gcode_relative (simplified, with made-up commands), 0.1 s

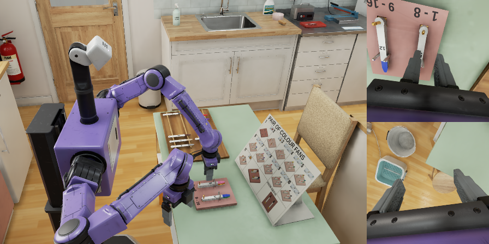R 383 -317 1051, 0 0 -100, 68 74 0, 94. L 523 48 869, 0 0 -100, -15 99 0, 28. Base. Camera 372 -1056 1910, 3 83 -56, 100 -3 1

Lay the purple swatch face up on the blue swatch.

T2 G91 G1 X-1.7 Y24.0 Z0.9
